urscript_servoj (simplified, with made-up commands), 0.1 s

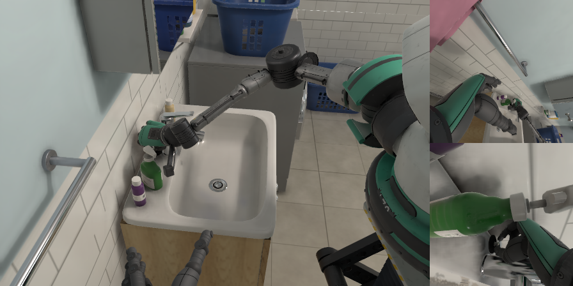R joints 81 64 -93 92 20 -71 56, 579 -475 162, -4 -61 -79, 95 -25 15, 4, tips 15 33 124, 17 61 125, 6 44 66, -10 41 58, -21 40 53. L joints 32 20 1 117 74 -76 76, 510 84 427, -7 -100 -4, -93 6 36, 96, tips 15 12 123, 21 -106 124, 4 -106 125, -13 -107 122, -28 -104 102. Torso joints 223. Camera 472 401 878, -7 -77 -63, -100 9 0
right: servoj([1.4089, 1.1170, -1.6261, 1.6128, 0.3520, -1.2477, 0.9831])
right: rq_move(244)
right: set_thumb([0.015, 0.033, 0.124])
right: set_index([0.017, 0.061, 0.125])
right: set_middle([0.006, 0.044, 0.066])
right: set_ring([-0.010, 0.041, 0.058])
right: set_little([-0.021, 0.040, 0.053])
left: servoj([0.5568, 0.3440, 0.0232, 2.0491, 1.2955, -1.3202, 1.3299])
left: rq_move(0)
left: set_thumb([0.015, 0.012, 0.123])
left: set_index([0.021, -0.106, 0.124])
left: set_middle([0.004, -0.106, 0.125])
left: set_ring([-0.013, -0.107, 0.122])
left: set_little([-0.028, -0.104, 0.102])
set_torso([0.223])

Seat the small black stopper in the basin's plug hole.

right: servoj([1.4681, 1.1841, -1.6580, 1.7665, 0.3799, -1.3016, 1.0710])
right: rq_move(255)
right: set_thumb([0.018, 0.054, 0.117])
right: set_index([0.019, 0.041, 0.118])
right: set_middle([0.006, 0.045, 0.064])
right: set_ring([-0.010, 0.042, 0.056])
right: set_little([-0.021, 0.041, 0.051])
left: servoj([0.5624, 0.3452, 0.0238, 2.0521, 1.2955, -1.3228, 1.3358])
set_torso([0.221])
